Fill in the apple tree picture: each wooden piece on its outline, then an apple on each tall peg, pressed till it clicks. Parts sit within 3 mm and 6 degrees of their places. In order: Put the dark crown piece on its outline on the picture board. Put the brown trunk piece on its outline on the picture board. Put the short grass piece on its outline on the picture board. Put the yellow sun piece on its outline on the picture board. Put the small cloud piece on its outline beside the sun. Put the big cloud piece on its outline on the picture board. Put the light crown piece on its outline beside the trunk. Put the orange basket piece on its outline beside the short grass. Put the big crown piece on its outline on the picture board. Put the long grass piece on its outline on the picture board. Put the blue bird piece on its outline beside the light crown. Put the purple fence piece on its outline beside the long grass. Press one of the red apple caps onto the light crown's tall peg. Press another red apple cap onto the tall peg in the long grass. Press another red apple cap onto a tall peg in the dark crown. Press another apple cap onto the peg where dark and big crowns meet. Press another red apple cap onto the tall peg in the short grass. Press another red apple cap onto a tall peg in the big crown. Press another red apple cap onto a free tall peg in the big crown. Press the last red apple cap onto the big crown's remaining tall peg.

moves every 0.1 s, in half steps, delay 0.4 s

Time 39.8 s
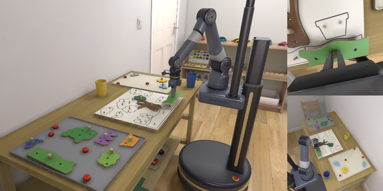C522 R552639581499600500540500592015e600513603

hold
hold
R500500503
hold
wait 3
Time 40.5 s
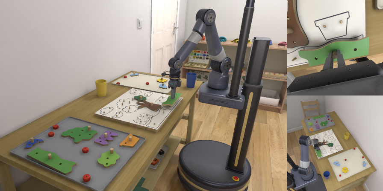C522 R552640581499600500540500592015e599513602

R500502500
R500506500
R502508501
R502510501
R502510501
R502510501
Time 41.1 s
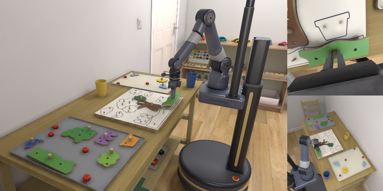C522 R552641581499600500540500592015e598514602

R502510501
R502510501
R500510503
R500508503
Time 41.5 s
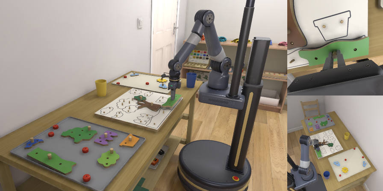C522 R552643581499600500540500592015e597515601

R502504501
hold
R502500501
hold
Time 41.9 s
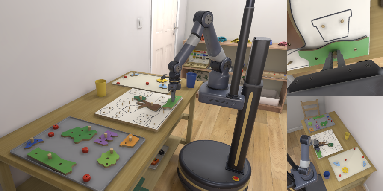C522 R552646581499600500540500592015e595516601

R502500501500498500511
hold
hold
hold
hold
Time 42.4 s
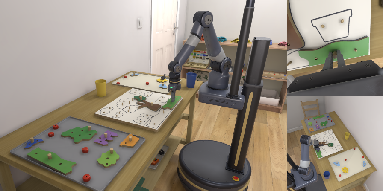C522 R552646581499600500540500592015e594516600

R502494501
R500484503
R501468508500506500500
R499454517500512500504
R498456547500528500500
R496466579500546500500
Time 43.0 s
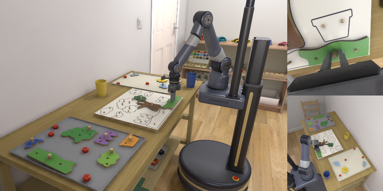C522 R552646581499600500539500592026e595516600

R496480604500562500500
R496492623500574500500
R495498627500576500500
R494500629500578500500
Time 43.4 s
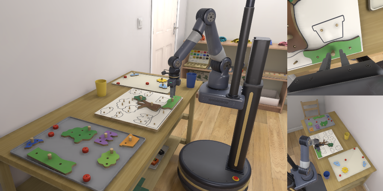C522 R552638586499600500549500587030e600512605

R493500630502578501500
R493500630503578500500
R493500630501578498500
R493500630501578498500
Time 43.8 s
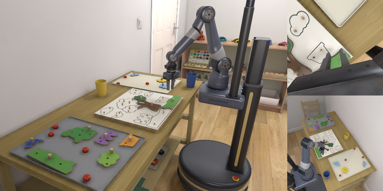C522 R551635611499600500586501551030e602510617

R493500630503578500500
R494500629502578501500
R494500629502578501500
R493500630503578500500
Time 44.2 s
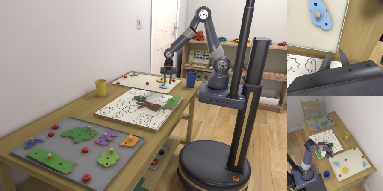C522 R549635639500600499600500494030e601510630

R493502630501576498500
R493506627500576500500
R494520616502570501500
R495534602503560500500
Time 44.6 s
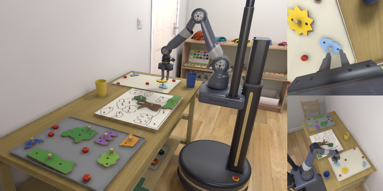C522 R548635667499600500579500439030e599514643

R497532567503540500500
R498522534502522501500
R500508510
R502502501
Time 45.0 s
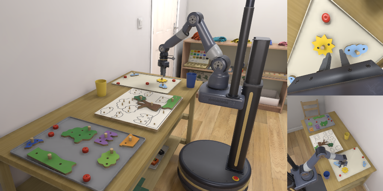C522 R546637694499600500535500406030e596521657

hold
hold
hold
hold
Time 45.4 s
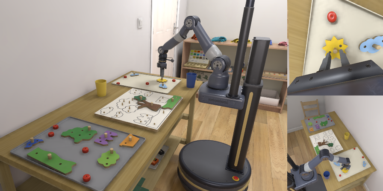C522 R546642704499600500515500401030e593526663

R500498497
hold
R501498498
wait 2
R503506500
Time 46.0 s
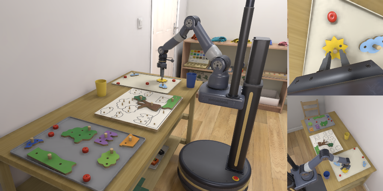C522 R546642704499600501516501401030e593526663

R503514500
R503520500500500497500
R503524500
R503524500
R503518500
R501508498
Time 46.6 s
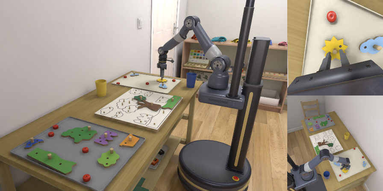C522 R546644703499600501516501401030e593527664

R501504498
hold
hold
R502498501502500501471
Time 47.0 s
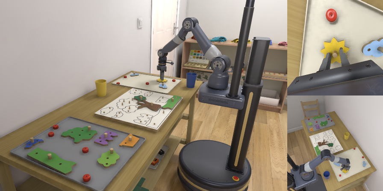C522 R546649704500600500516500401030e590529665

hold
hold
hold
hold
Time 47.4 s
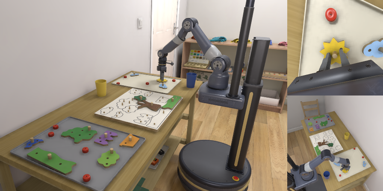C522 R546649703500600500516500401030e590530665

hold
hold
hold
R501492498
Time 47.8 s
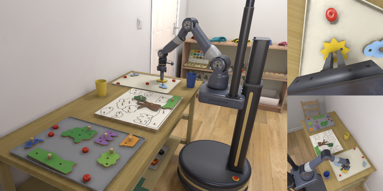C522 R546649704500600501516501401014e590530665

R501482498
R498462496500498500500
R493446489500490500500
R481438472500474500500
R468444454498456499500
R453458437498438499500
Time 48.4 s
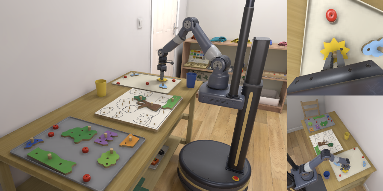C522 R546647703500600501516501401014e591529665

R444476426499426502500
R442490422499424502500
R442496422500424500500
R442498422500422500500
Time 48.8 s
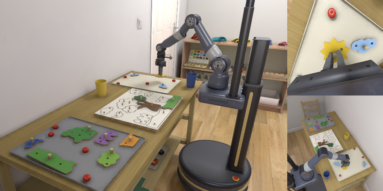C522 R540635696500600501540501408014e593523658

R441498420499420502500
R443500421499424502500
R442500422499422502500
R440498421499420502500
